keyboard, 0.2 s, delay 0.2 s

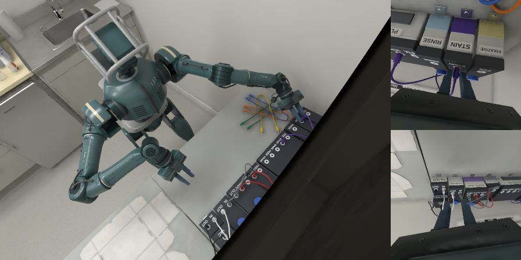R -177 797 299, 49 82 -28, 50 0 87, 25. L 344 905 608, 46 59 -66, 82 0 58, 19. Base. Camera 1039, -16 82 54, 98 19 0

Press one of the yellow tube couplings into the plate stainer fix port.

L> a13 r24 w20 i2 e1 l2
